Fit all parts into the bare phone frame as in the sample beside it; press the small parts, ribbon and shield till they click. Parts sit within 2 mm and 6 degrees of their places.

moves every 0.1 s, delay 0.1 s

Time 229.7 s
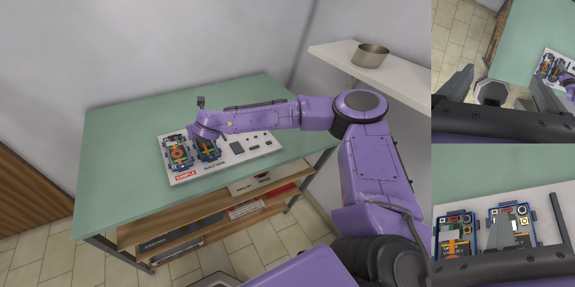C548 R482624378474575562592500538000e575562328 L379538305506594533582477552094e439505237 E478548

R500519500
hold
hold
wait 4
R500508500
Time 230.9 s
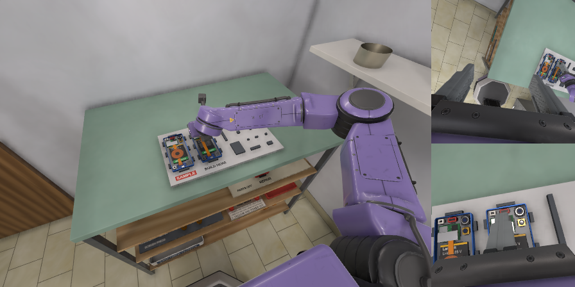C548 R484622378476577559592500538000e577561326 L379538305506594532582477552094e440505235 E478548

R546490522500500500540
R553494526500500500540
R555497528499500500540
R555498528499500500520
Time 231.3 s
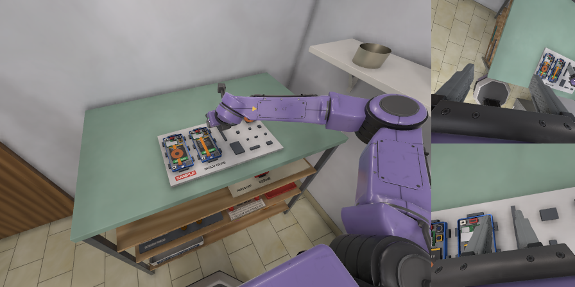C548 R501618387475577559592500538055e589561321 L379538305506594532582477552094e439505235 E478548

R555498528
R554500527
R551503526
R544505522500501499500
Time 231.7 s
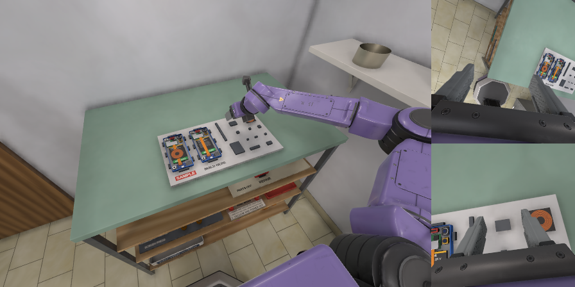C548 R524618399475577559592501538060e602565313 L379538305506594532582477552094e439505236 E478548

R535507517
R523507511
R514507507
R506505503
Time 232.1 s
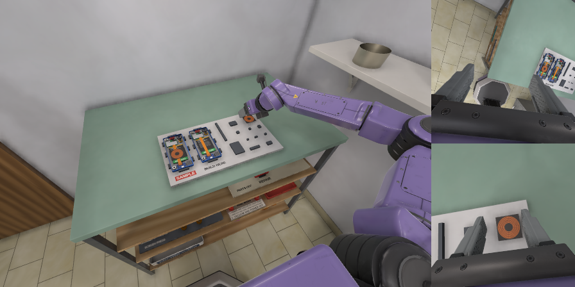C548 R535621404476577559593500538060e605567311 L379538305506594532582477552094e439505235 E478548

hold
hold
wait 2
R499504500
R499508499
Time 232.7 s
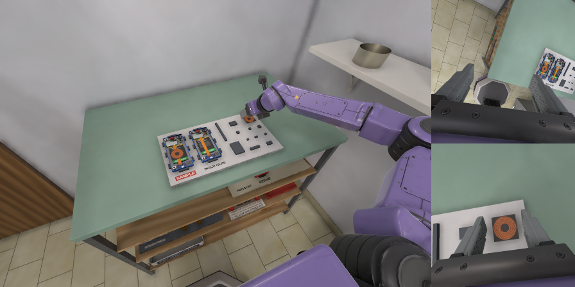C548 R535621404476577559593500538060e605567311 L379538305506594532582477552094e439505236 E478548

R500509499
R500507499
hold
R500503500
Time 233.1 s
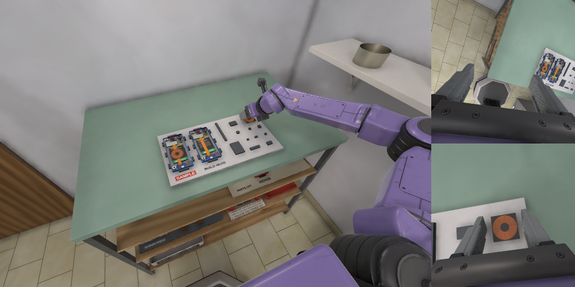C548 R535624404476577559593500538060e605567311 L379538305506594532582477552094e439505235 E478548

hold
hold
hold
R500499499500500500484
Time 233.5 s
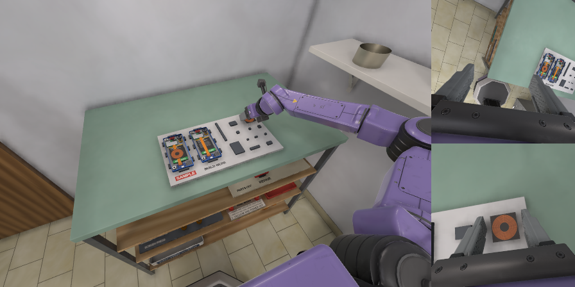C548 R535625404476577559593500538060e605568311 L379538305506594532582477552094e439505235 E478548

hold
R500500500
R500500500500500500497
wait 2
R500498500
R500493500
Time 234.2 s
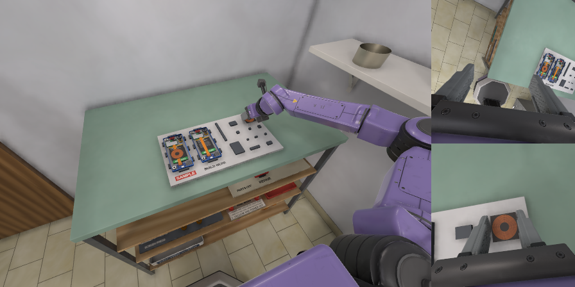C548 R535625403476577559593500538046e605567311 L379538305506594532582477552094e439505235 E478548

R495489496
R487487489
R476488480e499500501
R465489471e494498505
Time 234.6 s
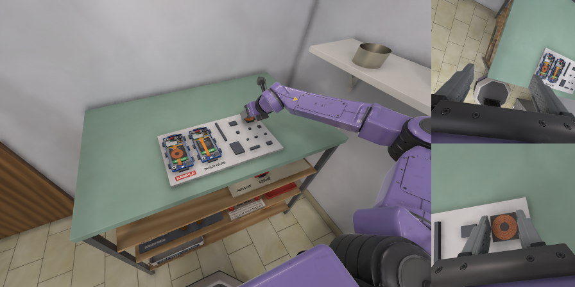C548 R533621402476577559593500538046e605567311 L379538305506594532582477552094e439505235 E478548

R457493464
R453495461
R452498459
R452499459
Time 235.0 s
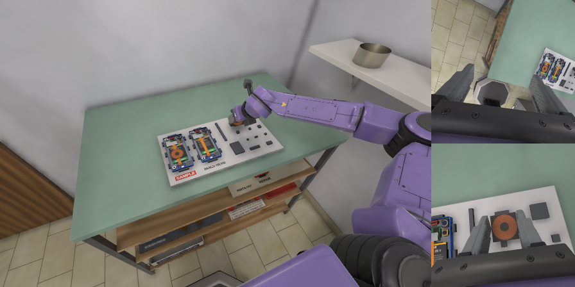C548 R516618388476577559593500537046e600564314 L379538305506594532582477552094e439505236 E478548

R452501460499499500500
R454502462
R458504465
R466506471
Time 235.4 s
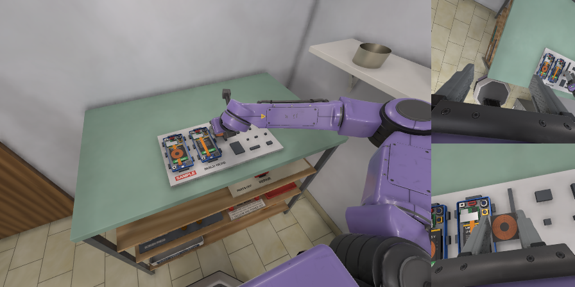C548 R500618374476577559593500538046e593561319 L379538305506594532582477552094e439505236 E478548

R475507479
R484508486
R492506493
R497503497
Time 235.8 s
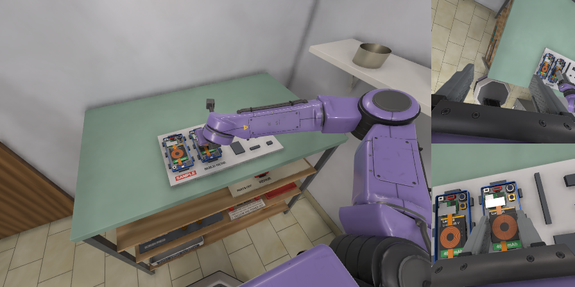C548 R490621366476578558592500538046e584559323 L379538305506594532582477552094e439505236 E478548

hold
R500500500
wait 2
R500503500
R500505500
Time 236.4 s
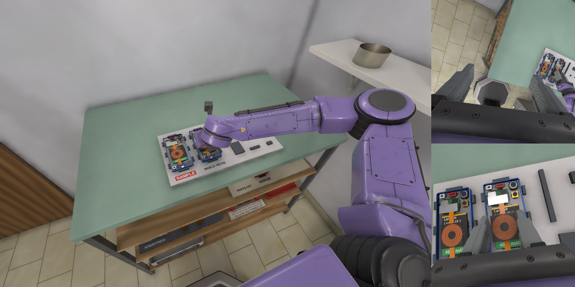C548 R489622365476578558592500538046e583560324 L379538305506594532582477552094e439505235 E478548

R500506500
R501504500
R501503500
hold
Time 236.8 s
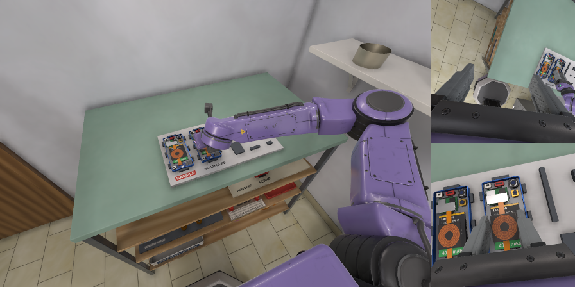C548 R489624365476578558592500538046e583560324 L379538305506594532582477552094e439505235 E478548

hold
R500500500500501500505
hold
hold
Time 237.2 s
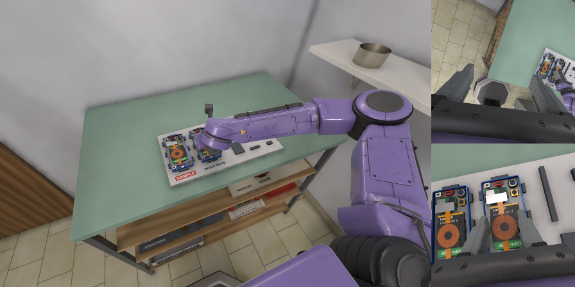C548 R489624365476578558593500538051e583561324 L379538305506594532582477552094e439505235 E478548

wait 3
R500495500
R500490499
R503483496
R508477491
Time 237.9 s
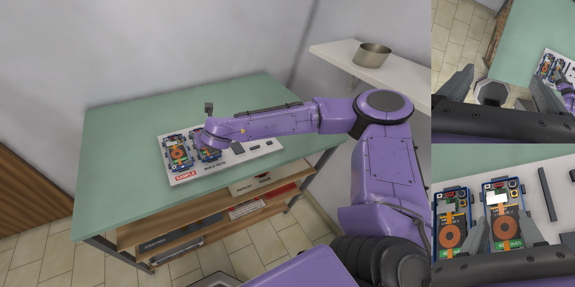C548 R489622365476578558593500537051e583560324 L379538305506594532582477552094e439505235 E478548

R515468486
R520462480500499500520
R523458477
R524458475500500500500e528494480
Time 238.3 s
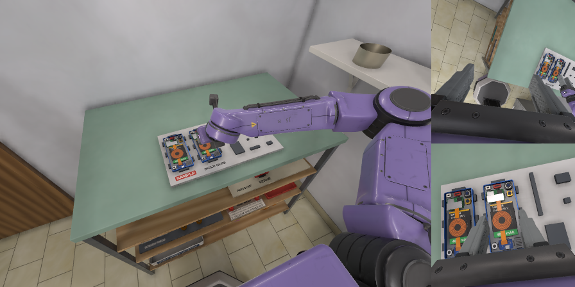C548 R494611360476577558593500538059e590556319 L379538305506594532582477552094e439505235 E478548

R525459475e526496480
R525462476
R522468479
R518476482
